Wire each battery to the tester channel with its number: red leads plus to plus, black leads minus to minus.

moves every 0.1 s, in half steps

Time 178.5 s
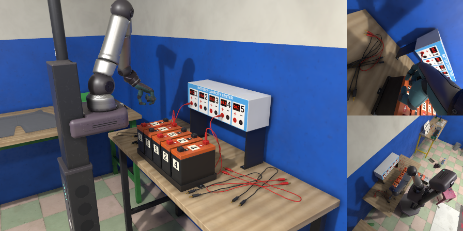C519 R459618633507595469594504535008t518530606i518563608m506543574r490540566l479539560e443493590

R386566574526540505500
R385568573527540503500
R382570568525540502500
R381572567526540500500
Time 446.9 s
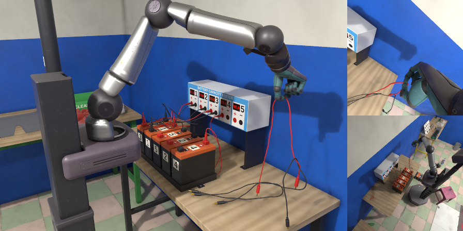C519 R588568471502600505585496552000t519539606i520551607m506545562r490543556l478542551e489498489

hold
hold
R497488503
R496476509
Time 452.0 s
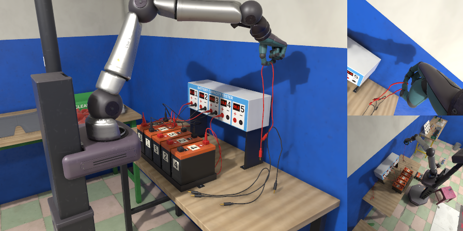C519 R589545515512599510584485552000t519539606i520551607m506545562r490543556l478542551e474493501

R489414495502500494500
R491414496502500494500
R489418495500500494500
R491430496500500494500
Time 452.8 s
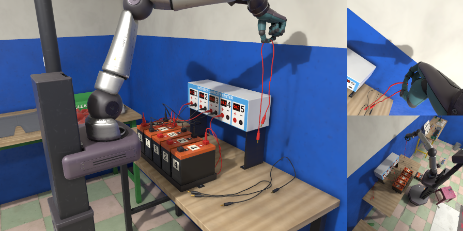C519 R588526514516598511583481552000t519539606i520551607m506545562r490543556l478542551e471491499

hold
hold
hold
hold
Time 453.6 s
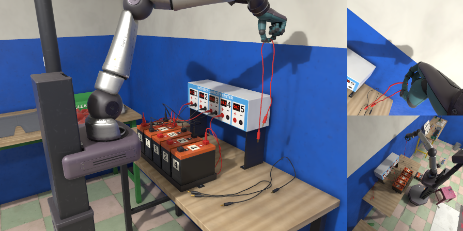C519 R588525514516598511583480552000t519539606i520551607m506545562r490543556l478542551e471491499

R497498497
R496498498
hold
hold
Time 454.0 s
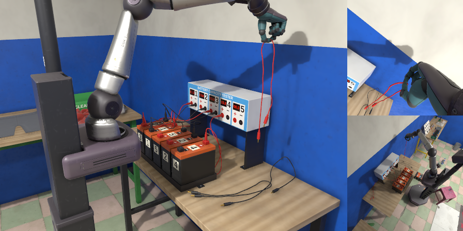C519 R588525514516598511583480552000t519539606i520551607m506545562r490543556l478542551e471491499

hold
hold
hold
hold
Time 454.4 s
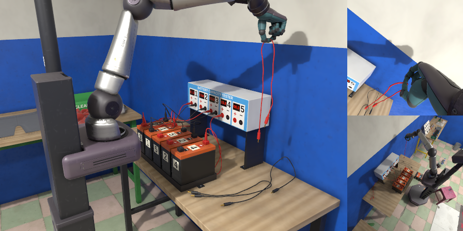C519 R588525514516598511583480552000t519539606i520551607m506545562r490543556l478542551e471491499

hold
hold
hold
hold
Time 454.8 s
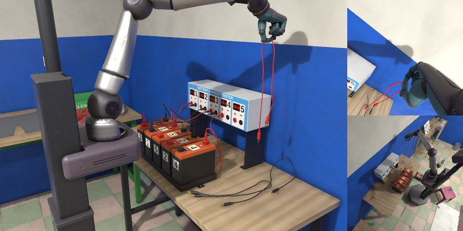C519 R588525514516598511583480552000t519539606i520551607m506545562r490543556l478542551e471491499

hold
hold
hold
R502498494501500503500
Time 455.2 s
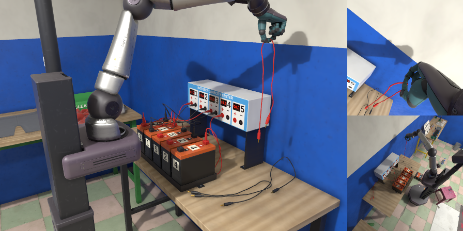C519 R588525514516598511583480552000t519539606i520551607m506545562r490543556l478542551e471491499

R508498491500500506500
R518498484498500510500e542516498
R529500478497500512500e556524496
R543498466497500512500e574532490
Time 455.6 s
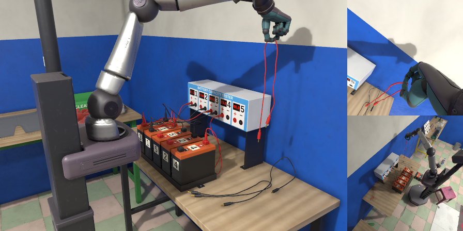C519 R590525512512599510584484552000t519539606i520551607m506545562r490543556l478542551e476493499

R553500457497500512500
R563500448497500512500
R568508446498500514500
R572524442496500514500
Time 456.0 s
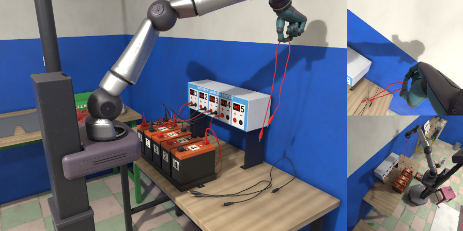C519 R599525506506600508585491552000t519539606i520551607m506545562r490543556l478542551e490500496

R573548440497500512500
R572578442497500512500
R570606443499500513500
R566626447
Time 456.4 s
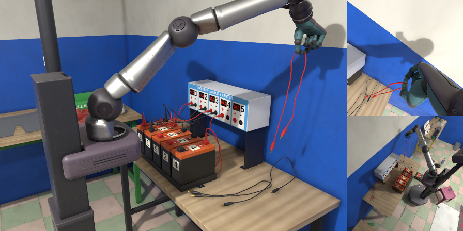C519 R612538496498600506585499552000t519539606i520551607m506545562r490543556l478542551e507513488

R557636452
R546640463
R533638473
R520630483
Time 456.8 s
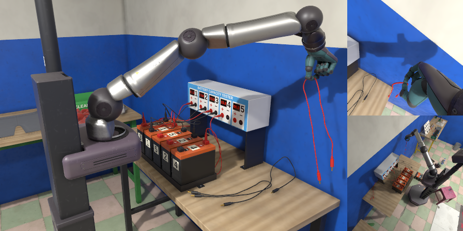C519 R619557490496600506585500552000t519539606i520551607m506545562r490543556l478542551e514522485

R509618489e506512516
R500594494
R493574495
R487556495
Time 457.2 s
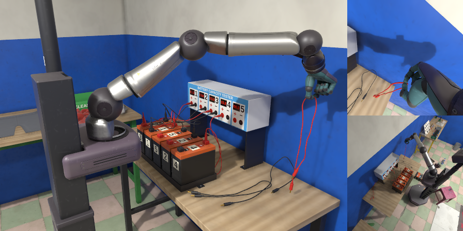C519 R621573489496600506585500552000t519539606i520551607m506545562r490543556l478542551e515523487

R483544493
R482534492
R482530492
R482526490
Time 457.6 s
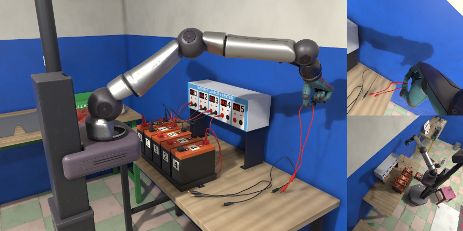C519 R619581488496600506585500552000t519539606i520551607m506545562r490543556l478542551e514522489

R482528490
R481528490
R477528488
R465530481
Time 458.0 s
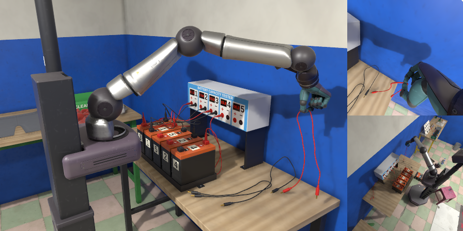C519 R616585486496600506585500552000t519539606i520551607m506545562r490543556l478542551e512521490

R449534472
R428540459
R411550449
R397560441e460450487
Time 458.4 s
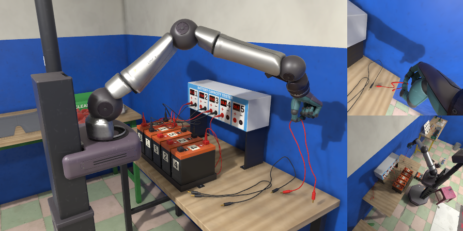C519 R606592480497600506585499552000t519539606i520551607m506545562r490543556l478542551e508515490

R389572438500504500500e463454480
R385586438499508502500e466462477
R383596442499510502500
R380608445499514502500
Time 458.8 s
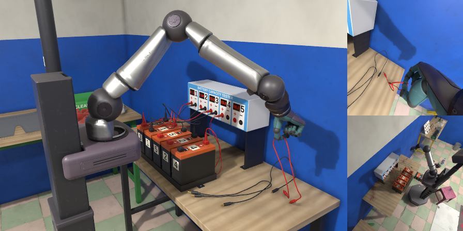C519 R589605470497600506587500549000t519539606i520551607m506545562r490543556l478542551e503508487

R378616450500516500500
R375624456500520500500
R372630463498520499500
R370638469497520501500
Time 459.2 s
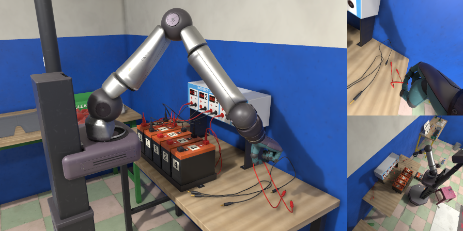C519 R570625463498600507592499540000t519539606i520551607m506545562r490543556l478542551e502507482

R367646476499520502500
R368652483499518502500e559566473
R368658488499516502500e574592479
R369660490498512499500e586618482
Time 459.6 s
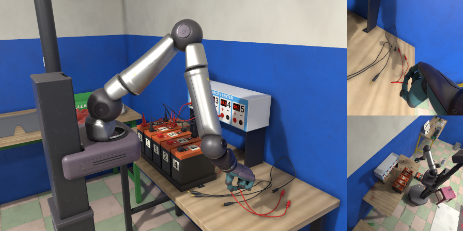C519 R550649460498600508595500531000t519539606i520551607m506545562r490543556l478542551e510515477

R373660492498508499500e587640480
R388642494
R406620495
R436582497
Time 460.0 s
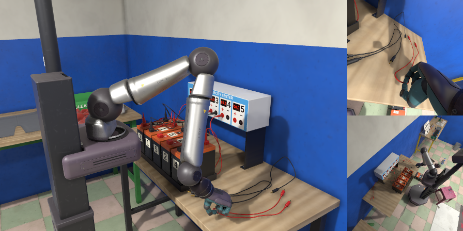C519 R533671459498600507596500528000t519539606i520551607m506545562r490543556l478542551e522536474

R460550498
hold
R491510501
hold
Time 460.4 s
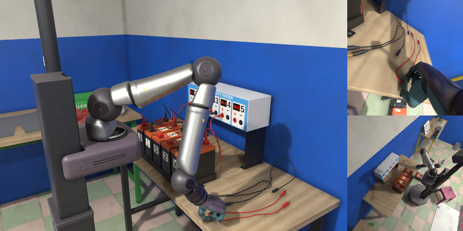C519 R530675459498600507596500528000t519539606i520551607m506545562r490543556l478542551e525544473

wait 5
R497498501
hold
hold
Rt500510494i501491494m500500501
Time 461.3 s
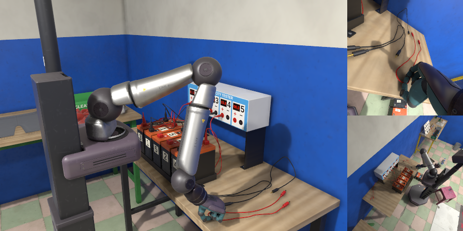C519 R530675459498600507596500528000t519539606i520551607m506545562r490543556l478542551e525544473

Rt499503497i500499497m500499505r500498503l501499503
Rt499495500i498508500m500499506r500499505l501497505
Rt499492501i498511501m500498508r500498506l500498504
Rt500491502i498511502m500498505
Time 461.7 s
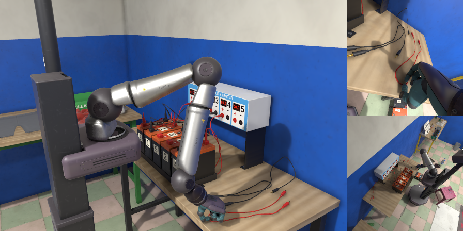C519 R530675459498600507596500528003t518534606i518560608m506543570r490541561l478539556e525544473

Rt500495501i499506501m500499504r500500502l500500502
Rt500499500i500501500m500500502r500500502
Rm500501502r500500502
Rr500500502l500500502
Rr500500502
R498496499m500501501
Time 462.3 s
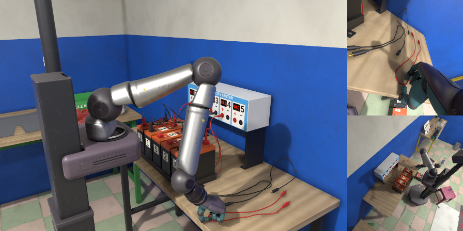C519 R530675459498600507596500528007t518531606i518563608m506543573r490541564l478539558e525544473

R498488499l501500501
R498466499
R497434501
R497424501
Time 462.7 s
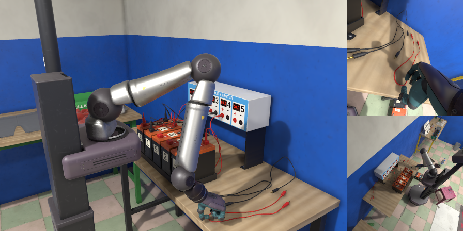C519 R530671459498600507596500528007t518531606i518563608m506544574r490541566l479539559e523540473

R497442501
hold
hold
hold
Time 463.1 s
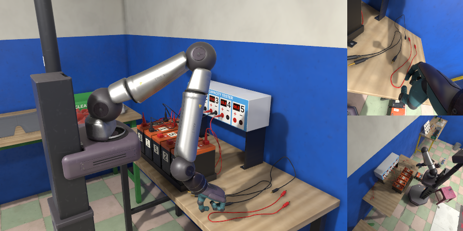C519 R530664459498600507596500528007t518531606i518563608m506544574r490541566l479539559e520532474

hold
hold
R503492503500492500500t499497500i499503500
R507486509500484500500
R518482525499470502500t500497500
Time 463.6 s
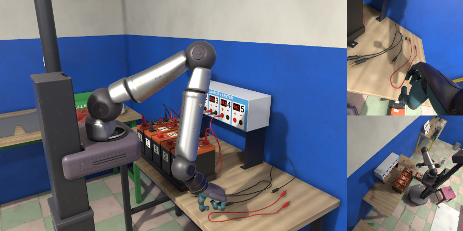C519 R530664460498600507595500530009t517530606i518564608m506544574r490541566l479539559e520531474

R527480538498456504500
R539482551500442504500
R546484556500432506500e493486538
R548488555498428506500
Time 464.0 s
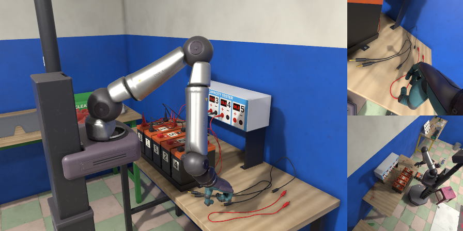C519 R535661465495600505586502551012t518528606i517566608m506544574r490541566l479539559e518528478

R551490550498424504500
R549492543498422504500
R547492537499420502500
R546494535500418500500
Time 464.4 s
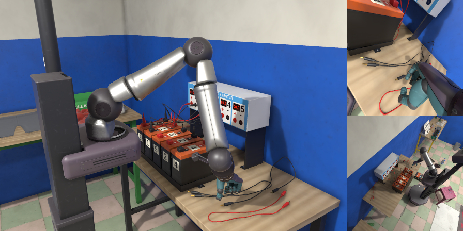C519 R543660473491600502558504581012t518528606i517566608m506544574r490541566l479539559e518529484

R545494532501418498500
R545496532503418499500
R545498532503420497500
R545502532505422498500
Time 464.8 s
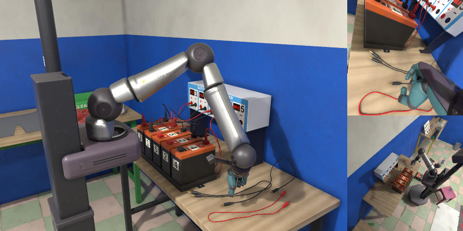C519 R551659479492600498513503599012t518528606i517566608m506544574r490541566l479539559e521535488

R541506532505428498500
R532510527504442500500
R524510521504456500500
R512510514503472499500
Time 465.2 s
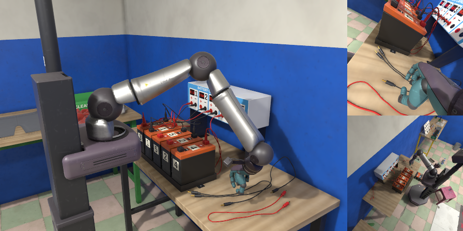C519 R557660484493600498478501598012t518528606i517566608m506544574r490541566l479539559e523542490

R506506507502482501500
R501504503500492500500
hold
hold
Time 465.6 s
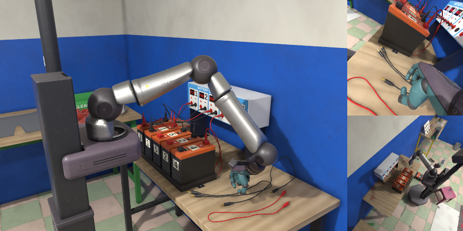C519 R558661485493600498471500596012t518528606i517566608m506544574r490541566l479539559e524544491

hold
R484516496
R469536491
R459562489
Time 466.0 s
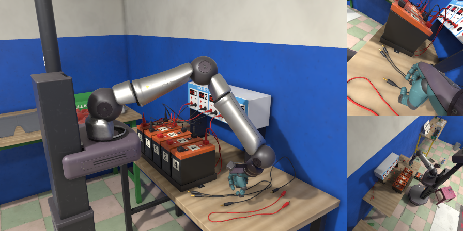C519 R556665484493600498471500596012t518528606i517566608m506544574r490541566l479539559e524545491

R460576487
R469572491
R481558494
R490536498
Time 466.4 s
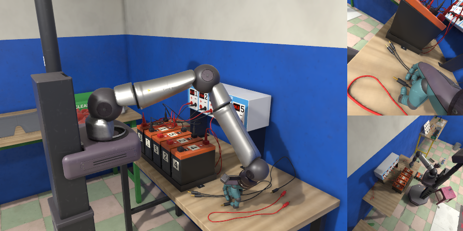C519 R551675483493600498471500596012t518528606i517566608m506544574r490541566l479539559e526552489

hold
hold
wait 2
Rt500505500i501495500
hold
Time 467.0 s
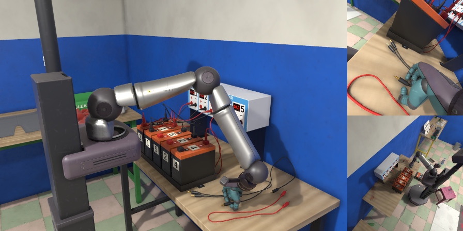C519 R551677483493600498471500596011t518528606i517565608m506544574r490541566l479539559e526554489

Ri501495500
Rt500502500i500495500
Ri500495500
R498500499t500502500i500495500
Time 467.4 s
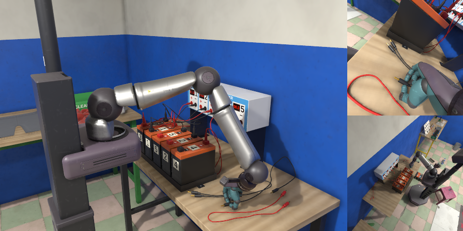C519 R551677483493600498471500596003t518533606i518559608m506544574r490541566l479539559e526554489

Rt500501500i500500501
R498502499t501508495i502492495m500500499r500500499l500500499
Rt502517489i503484489m500500497r500500497l500500497
Rt503523484i505479483
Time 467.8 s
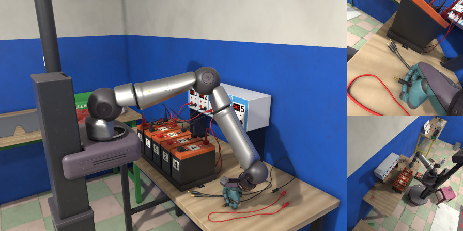C519 R551677483493600498471500596000t518536605i519556607m506544573r490541565l479539558e526554489

Rt503521486i504480485m500500497r500500497
Rt503522487i504478485m500500497r500500497l501501498
R498500499m500500497l501501498
Rm500500497r500500497l501501498
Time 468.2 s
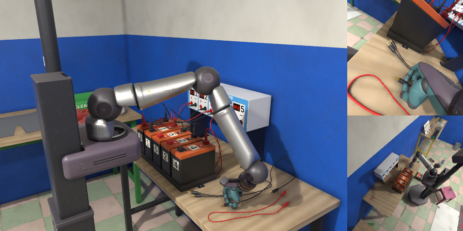C519 R551677483493600498471500596000t518537605i519556607m506544569r490541561l479540555e526554489

R498502499i505478484m500500497l500500498
Rm500500497r500501497l500500498
hold
Rm500500497r499501498l500501498
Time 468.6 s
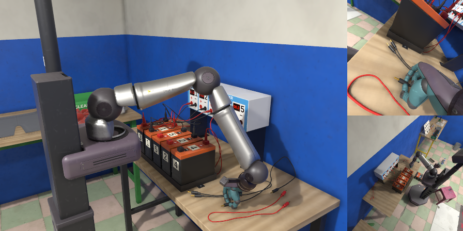C519 R551677483493600498471500596000t518537605i519556607m506544566r490541558l479540553e526554489

hold
hold
R498482499i505478483m500501499r500501499l500501499
R498460499
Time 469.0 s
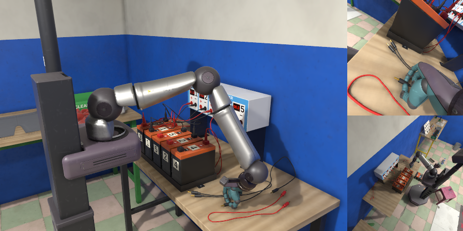C519 R551677482493600498471500596000t518537605i519556607m506544563r490542557l478541551e526554489

R498424499
R497394501501500498500
R492374503501504498500
R487364505500510500500
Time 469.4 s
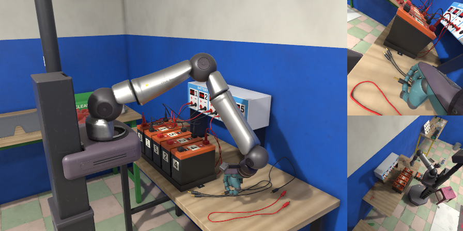C519 R551660483494600498472500596000t518537605i519556607m506545563r490542556l478542551e523543491

R482360506500514500500
R482358507500516500500
R480358507502516501500
R480358507501516503500
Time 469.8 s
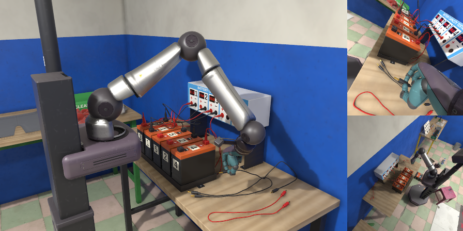C519 R548639484494600499480500598000t518537605i519556607m506545563r490542556l478542551e514525494

R479358509501514503500
R480358507500516500500
R479358509500516500500e415408501
R480360507500516500500e411414495
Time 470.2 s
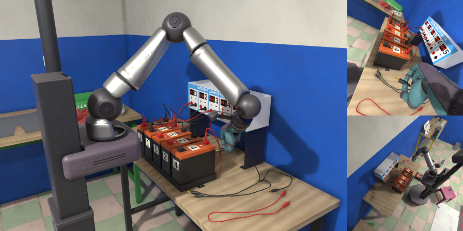C519 R545617485494600499489500599000t518537605i519556607m506545563r490542556l478542551e502510495

R482364507502514501500
R482372506502514501500
R485394505500512500500
R488418503499510502500
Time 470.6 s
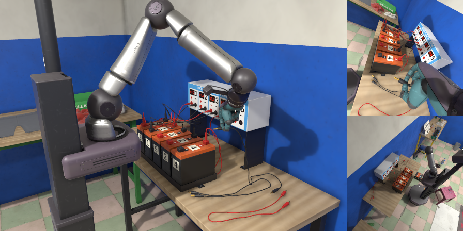C519 R543598486494600500496500600000t518537605i519556607m506545563r490542556l478542551e489498494

R491450501
hold
R496490498
hold
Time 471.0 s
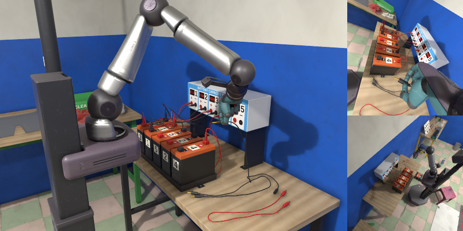C519 R542593486493600500498500600000t518537605i519556607m506545563r490542556l478542551e485496494

hold
R498498499
hold
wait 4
R501484503501502498500t504521487i506478481
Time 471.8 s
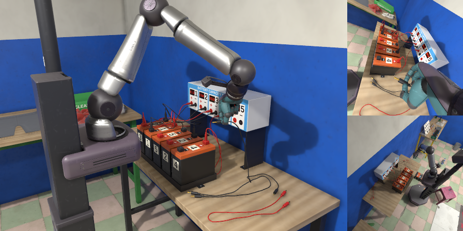C519 R542593486493600500498500600000t518537605i519556607m506545563r490542556l478542551e485496494

R508468508502504496500
R513442514502508494500
R519424521503510493500
R523408527504512491500
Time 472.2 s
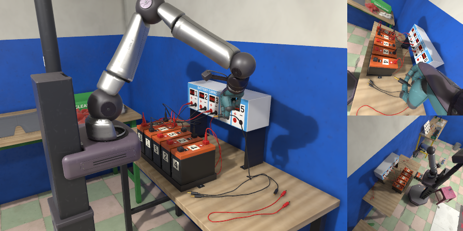C519 R544586488495600501501499600000t518537605i519556607m506545563r490542556l478542551e481494493

R526398531502514490500
R528392531502516490500
R530390532503516488500
R530390532505516489500
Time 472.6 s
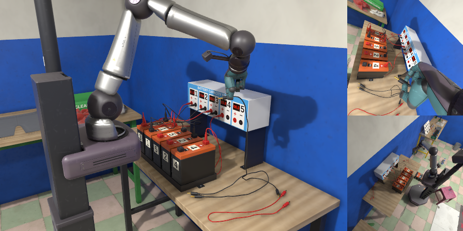C519 R548573493500600502508498600000t518537605i519556607m506545563r490542556l478542551e472490492

R531390530505516489500
R529390530505516489500
R529390530505516489500
R526390531504514491500
